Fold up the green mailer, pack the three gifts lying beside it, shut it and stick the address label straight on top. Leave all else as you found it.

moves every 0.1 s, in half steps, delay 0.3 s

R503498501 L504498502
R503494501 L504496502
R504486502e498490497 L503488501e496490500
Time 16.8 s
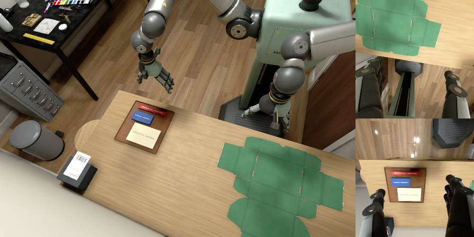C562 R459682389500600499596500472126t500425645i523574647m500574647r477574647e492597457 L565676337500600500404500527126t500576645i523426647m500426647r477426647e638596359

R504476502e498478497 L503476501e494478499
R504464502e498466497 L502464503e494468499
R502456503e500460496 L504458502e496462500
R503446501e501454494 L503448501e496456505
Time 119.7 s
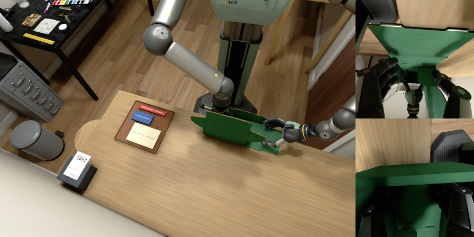C562 R529735364501600500535500594068t500458645i523543646m500544646r477544646e472621386 L587729347428565525467499406073t500547645i523456647m500456647r477456647e674627373

Rt500494500 L491498540500484500500
hold
L496500501
L496500501500500500500
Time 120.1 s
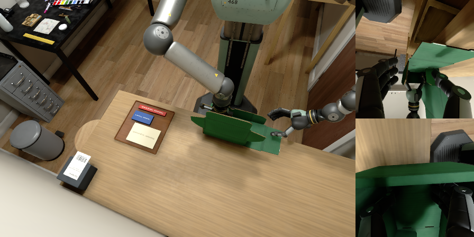C562 R529735364501600500535500594069t500457645i523543646m500544646r477544646e472621386 L592729358424565511485499401072t500546645i523456647m500456647r477456647e685625386

hold
L498498501
L485498498
L465498494
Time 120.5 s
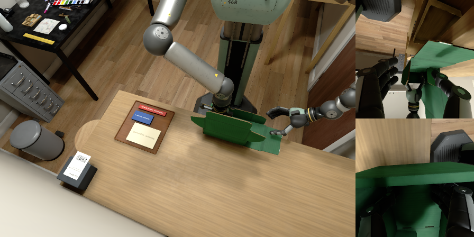C562 R529735364501600500535500594070t500457645i523543646m500545646r477544646e472621386 L591729358424565511485499401072t500546645i523456647m500456647r477456647e685626386

L456498480500502500500
L464498465500506500500
L468498457500512500500
L467498460500514500500
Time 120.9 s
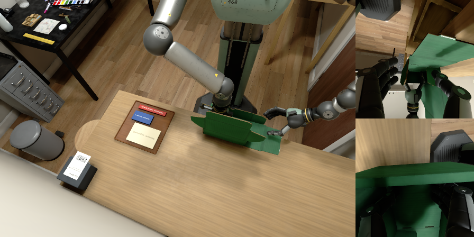C562 R529735364501600500535500594070t500457645i523543646m500545646r477544646e472621386 L586729356424564511485499401072t500546645i523456646m500456647r477456647e682627383

L458498473500516500500
L448498489499518498500r500502500
L440500504499520498500r500503500
L438500515500518500500
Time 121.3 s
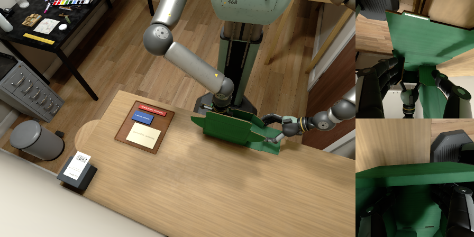C562 R529735364501600500535500594070t500457645i523543646m500545646r477544646e472621386 L579729348426564519475499403072t500546645i523456647m500456647r477454646e674630374

L436500522500512500500e457506467
L441500524499506498500e465506475
L447498525497510497500
L453496525496516493500
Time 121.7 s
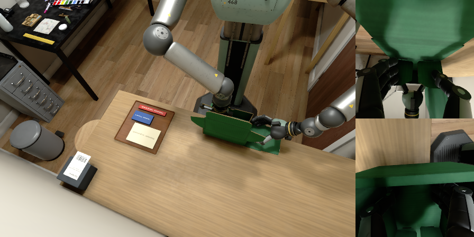C562 R529735364501600500535500594070t500457645i523543646m500545646r477544646e472621386 L567729350429564528463499407072t500546645i523456647m500456647r477457646e664632367

L462494526491528486500
L476494524490538480500t500500501r500498501
L495498512495518491500r500496501
L515502493505482509500
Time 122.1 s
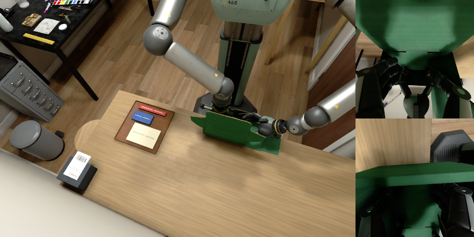C562 R529735364501600500535500594070t500457645i523543646m500545646r477544646e472621386 L558729355436569534451498413072t500545645i523456647m500456647r477459646e655631361

R493516504 L545504478509466516500t500501500r500495500
L568500469509468514500r500495499
L579494472509474508500
L584490481511478503500
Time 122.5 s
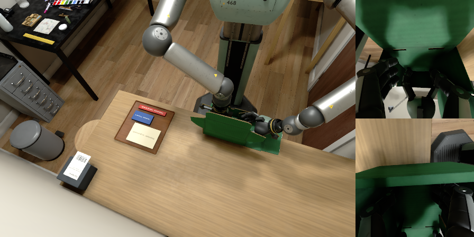C562 R529735364501600500535500594070t500457645i523544646m500546646r477545646e472621386 L560729354434568533454499411071t500545645i523456647m500456647r477457647e659631363

L568488496517476501500r500501500
L545490509521470502500r500502500
L526490523523464501500
L520488531528458502500
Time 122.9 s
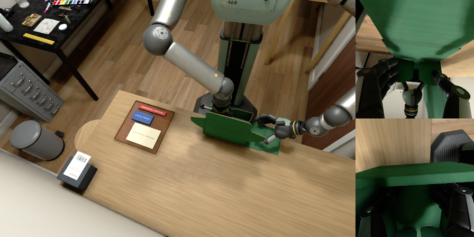C562 R529735364501600500535500594071t500457645i523543646m500545646r477544646e472621386 L576727349427563526469504405072t500546645i523456646m500456647r477454647e669630370

L518486532530454501500r500501500
L519486534530454501500
L517486536532452503500
L517488536532452503500
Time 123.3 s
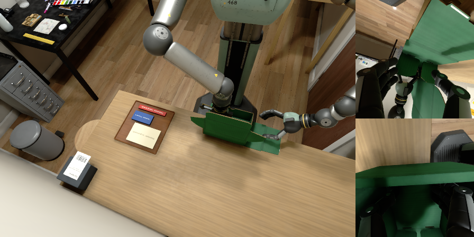C562 R529735364501600500535500594071t500457645i523543646m500545646r477544646e472621386 L582725355420558514501525403072t500546645i523456647m500456647r477455647e682629383

L517486536532452503500
L517486536530454503500
L517486536530454503500
L516486537532452503500
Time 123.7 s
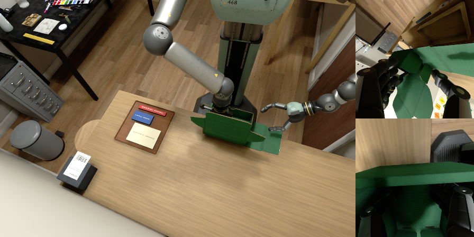C562 R529735364501600500535500594071t500457645i523543646m500545646r477544646e472621386 L587722362417555498533547418072t500546645i523456647m500456647r477456647e690625394

L511490528523466501500
L504496511508486500500
hold
hold
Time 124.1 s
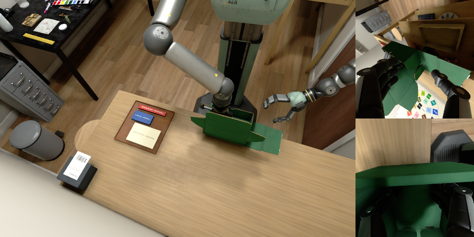C562 R529735364501600500535500594071t500457645i523543646m500545646r477544646e472621386 L590719369419556483554563444072t500546645i523456646m500456647r477456647e694621401

hold
hold
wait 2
L496500501
hold
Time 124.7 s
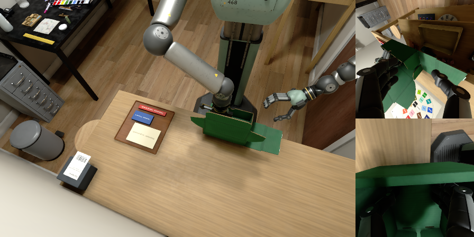C562 R529735364501600500535500594071t500457645i523543646m500545646r477544646e472621386 L590719369419556483555563445072t500546645i523456646m500456647r477456647e694621401

hold
R493520504 L512516507512486511500i500501500m500501500
R493522504 L525530513522472523500t500496500i500504500m500504500r500504500
L530538516525466528500t500493500i500508500m500508500r500508500
L529538512527466525500t500490500i500510500m500510500r500510500e488534489
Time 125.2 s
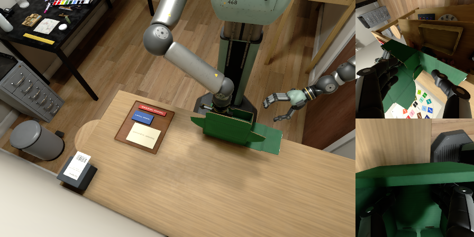C562 R529735364501600500535500594071t500457645i523544646m500546646r477545646e472621386 L591720369418554481555566449072t500546645i523456646m500456647r477456647e694622401

L527536513527466525500t500488500i500511500m500511500r500511500
L527534513525466526500t500498500i500501500m500501500r500501500
L528538517525464526500t500489498i500506499m500506499r500506499
L527536513525466526500t500498500i500502500m500502500r500502500
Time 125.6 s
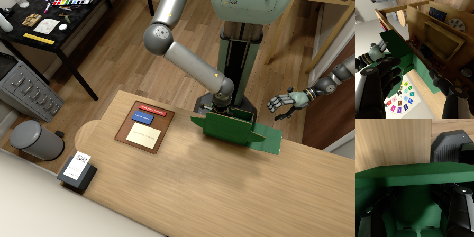C562 R529735364501600500535500594071t500457645i523544646m500546646r477545646e472621386 L597728372415542470550584477054t500538645i523466647m500466647r477465647e692629400

L521534508520468525500t500498500i500501500m500501500r500501500
L516538497513468523500t500491499i500505500m500505500r500505500
L506556477506460525500t500499500i500501500m500501500r500501500
L496568459498454528500t500497500i500502500m500502500r500502500
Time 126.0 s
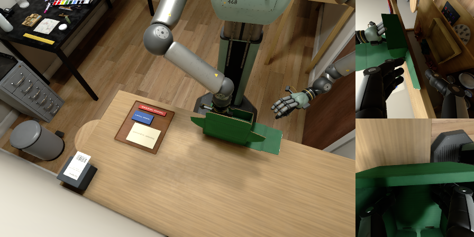C562 R529735364501600500535500594071t500457645i523544646m500546646r477545646e472621386 L603736374416533456535594504046t500533645i523469646m500469646r477468646e688642401

L487556450496460520500t500502500e437606547
L478534442495470510500e455566539
L474516437497480503500e474536518
L474502441498488501500
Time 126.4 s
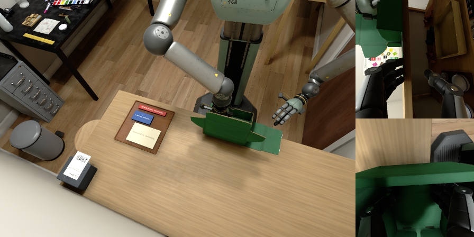C562 R529735364501600500535500594071t500457645i523544646m500545646r477545646e472621386 L604748366427519434514598512041t500529645i523471646m500471646r477471647e676665409

L485476459499496498500
L493448477501506498500
L496438487503520495500
L490436488503530495500
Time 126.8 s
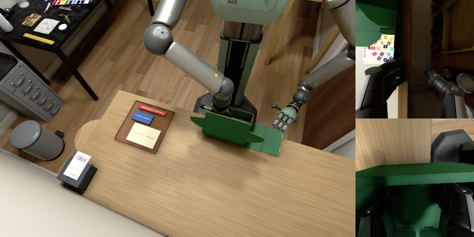C562 R529735364501600500536500593074t500454645i523545646m500546646r477544646e472621386 L599748354434516427511599511042t500531645i523471646m500471646r477471646e673668410

R494522506 L483438493505534494500
R494522506499498502500 L475440495506534492500
L470442497506534492500m500497501
L466444500504532493500
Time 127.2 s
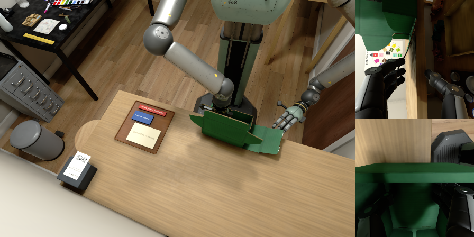C562 R529735364501600500536499593077t500452645i523546646m500546646r477545646e472621386 L598735353422520440517598511040t500531645i523471646m500473646r477471646e683653403

L461446502504530493500m500496501
L457450503503528491500i500497501
L451454504503528491500
L449460509503528491500m500498500
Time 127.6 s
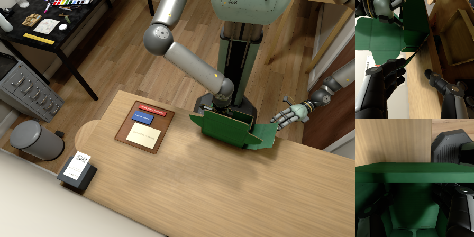C562 R529735364501600500536499593077t500452645i523546646m500546646r477545646e472621386 L591724353412527460525596510041t500531645i523474646m500472647r477471646e688638398

L444462509503526489500i500495501
L446468508503522489500
L466480504502514493500i500493501
L486492502i500493501
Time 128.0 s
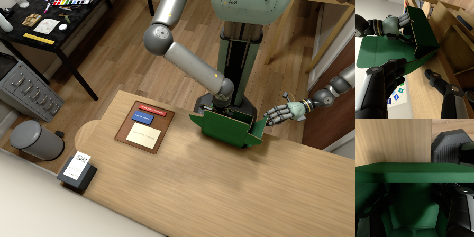C562 R529735364501600500536499593077t500451645i523547646m500546646r477545646e472621386 L581716356409534478534594506042t500531645i523474646m500471646r477471646e689632396

Li500493501
Li500494501
Li500495501
L498500501499502498500i500495502
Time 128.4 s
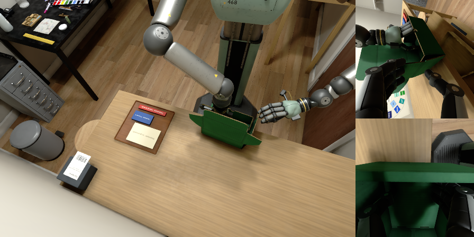C562 R529735364501600500536499593077t500451645i523547646m500546646r477545646e472621386 L577714357408537484537593505043t500531645i523471646m500470647r477471646e689631395

L500500506
L501502510500502500500
L502504512500506500500i500499500
L499502504499524498500i500503499m500500501
L496500495501542496500i500504498e478500463
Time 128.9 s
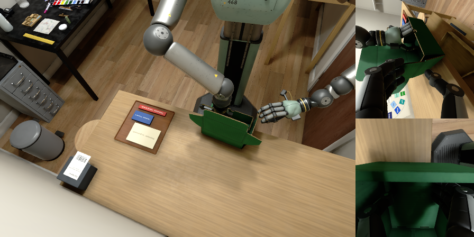C562 R529735364501600500536499593077t500451645i523547646m500546646r477545646e472621386 L577713358408537485537593504043t500531645i523467648m500470647r477471646e689630395

L494500487500552494500i500504499m500501500
L496500487498552494500
L496500489498552494500i500501500
L495500489498552492500
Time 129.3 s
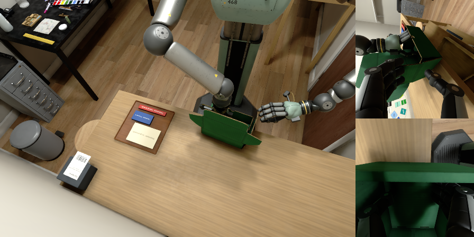C562 R529735364501600500536499593077t500451645i523547646m500546646r477545646e472621386 L578714358408539505539592496043t500531645i523470647m500470647r477471646e685630389

L493498490500554492500
L492498488500550494500
L487496477498530494500
L482496470499508496500
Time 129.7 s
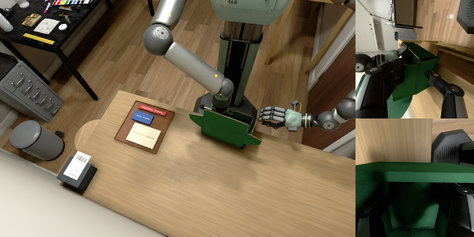C562 R529735364501600500536499593077t500451645i523547646m500546646r477545646e472621386 L578714356418543538538590480042t500531645i523471647m500471647r477471646e673631374

L480498468499498496500
L480498468499496498500
L485498479
hold
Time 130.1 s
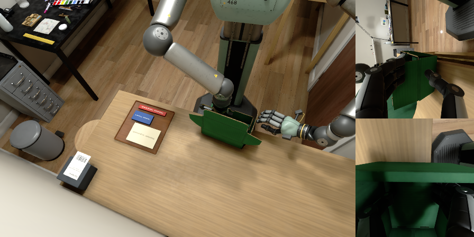C562 R529735364501600500536499593077t500451645i523547646m500546646r477545646e472621386 L575714351427545551537589474042t500531645i523471647m500471647r477471646e663631366

hold
hold
L483494512496488495500e524496516
L465490521492476488500r500499501
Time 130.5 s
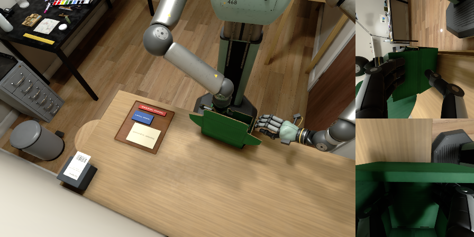C562 R529735364501600500536499593077t500451645i523547646m500546646r477545646e472621386 L573713347426545550537589474042t500531645i523471647m500471647r477471646e662631365

L458490526487478477500
L457496524481486466500
L458508519478494456500
L463520516477498453500r500498500
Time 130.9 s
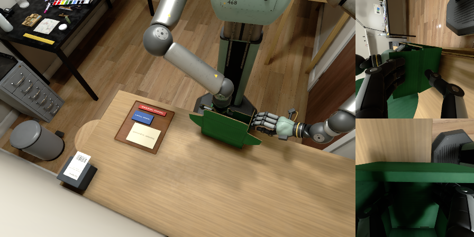C562 R529735364501600500536499593077t500451645i523547646m500546646r477545646e472621386 L568713350426555538549584474042t500531645i523471647m500471647r477472647e668630369

L472528513477500453500r500498500
L482532510477500453500
L486530509477500453500t500500501e418492452
L488524508478500456500r500501500e413488454
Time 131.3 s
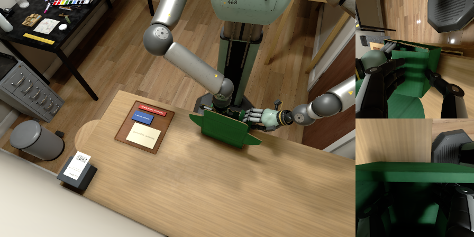C562 R529735364501600500536499593077t500451645i523547646m500546646r477545646e472621386 L561716353447581525573558464043t500531644i523470646m500471647r477470647e661627363

L491514505485500473500t500496499i500502499m500503499r500503499
L496506501495500489500t500494499i500502500m500503499r500504499
R494522508 L499504502
hold
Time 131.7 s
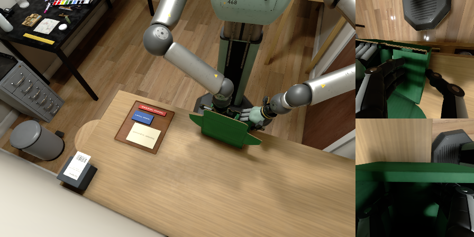C562 R529735364502600500536499593077t500451645i523547646m500546646r477545646e472621386 L560721354472595512586530458044t500533645i523471646m500471647r477471647e647625355

Li500502500
Lt500497499r500501500
L497502503499502496500t500498500i500501500r500500501
L497508503492502481500t500499500m500500501
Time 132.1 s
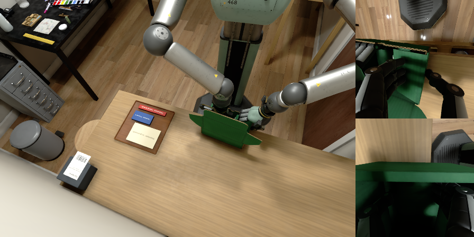C562 R529735364501600500536499593077t500451645i523547646m500546646r477545646e472621386 L560721354474596511586529459041t500531645i523471647m500472646r477473646e646625355

L499516502486500467500r500499500
L500524500485500465500
L505532496486500469500m500499500
L513536494492500481500i500499500
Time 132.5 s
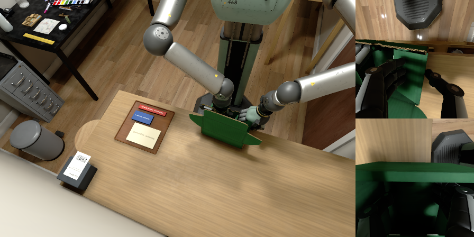C562 R529735364501600500536499593077t500451645i523547646m500546646r477545646e472621386 L560723354485599506589516457041t500531645i523472647m500472647r477473647e638625352

L515536495496500493500m500499500r500499500
L510524497
L504510499499500498500r500499500
hold
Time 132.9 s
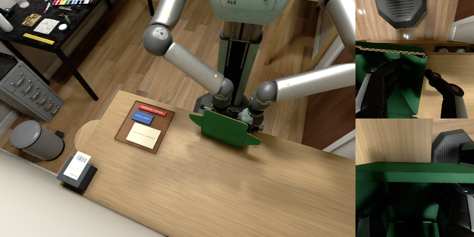C562 R529735364501600500536499593077t500451645i523547646m500546646r477545646e472621386 L562730352499600499590500457042t500530645i523471647m500471647r477471646e628627350

hold
R498500501500500500500 L498500501
Li500501500
hold
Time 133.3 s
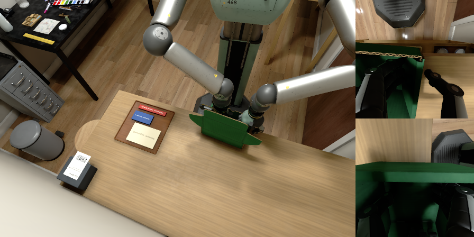C562 R529735364501600500536499593077t500451645i523547646m500546646r477545646e472621386 L563731352500600499590500456042t500530645i523470647m500471647r477470646e628628350

Lr500501501
hold
R499504504
R499514509499498502500r500501500 L503500503m500501500
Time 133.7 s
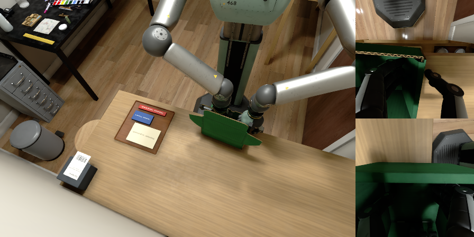C562 R529735363502600500536499593077t500452645i523547647m500547646r477546647e472621386 L562731352500600499590500457042t500530645i523470647m500470647r477470647e628627350

R497522511 L505500503502500499500
R495524512499498504500 Li500502500r500502499
hold
Lm500502500
hold
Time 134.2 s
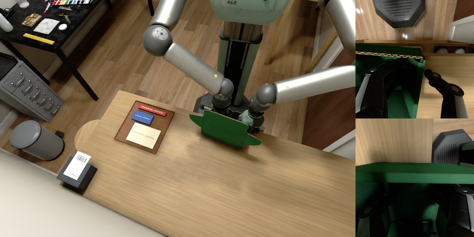C562 R529735363502600500536499593078t500451645i523547646m500547646r477546646e472621386 L563731352500600499590500457042t500530645i523470647m500470647r477470647e628627350

hold
L502498499t500498500i500501500m500501500r500501500
L504498499t500495500
Li500501500
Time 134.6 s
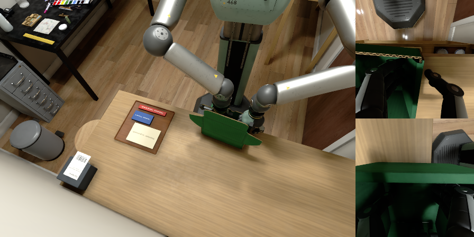C562 R529735363501600500536499593078t500451645i523547646m500546646r477546646e472621386 L563731352500600500590500457042t500530645i523471647m500471647r477471647e628627350

L502498499t500495500i500501500
L502498499t500495501m500501500r500501500
L504498499t500496501i500501500
Lt500495500
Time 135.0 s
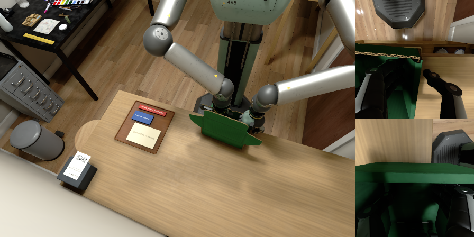C562 R529735363501600500536499593078t500451645i523547646m500546646r477546646e472621386 L564731352500600500590500457038t500526645i523471647m500470647r477470647e628627350

L502498499t500494500
L504498499t500494499
Lt500494500
Lt500494500
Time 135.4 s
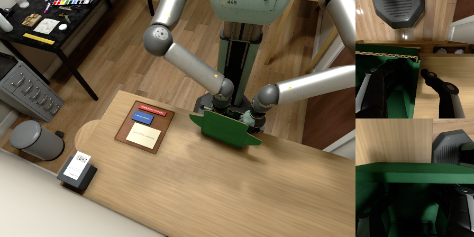C562 R529735363501600500536499593078t500451645i523547646m500546646r477546646e472621386 L564731352500600500590500457033t500521645i523470647m500470647r477470647e629627350

Lt500495500
Lt500495500
Lt500495500
Lt500495500
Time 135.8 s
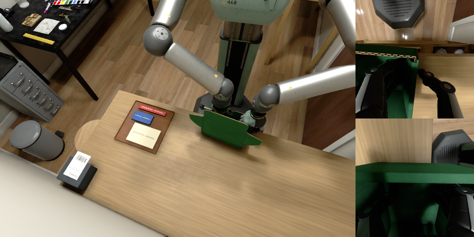C562 R529735363501600500536499593078t500451645i523547646m500546646r477546646e472621386 L565731352500600500590500456027t500515645i523470647m500470647r477470647e630627350

Lt500495500
Lt500495498i500504499m500504499r500504499
Lt500488494i500509498m500509498r500509498
Lt500480488i500514496m500514496r500514496
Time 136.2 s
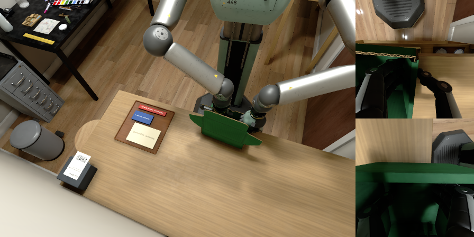C562 R529735363501600500536499593078t500451645i523547646m500546646r477546646e472621386 L565731352500600500590500457022t500510645i523470647m500470647r477470647e630627350

L498496501t500479487i500515496m500515496r500515496
L498494501t500478487
Lt500479488
hold
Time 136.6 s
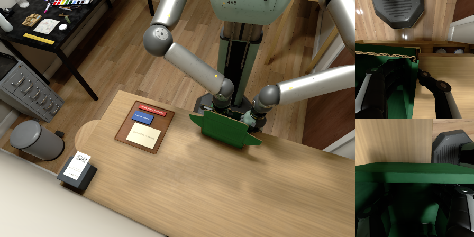C562 R529735363501600500536499593078t500451645i523547646m500546646r477546646e472621386 L565731352500600500590500457017t500508644i523473646m500473646r477472646e630627350

R495524510499498502500 Lt500479488r500510498
Lm500509498
Lt500480488i500508498r500508498
Lt500481489
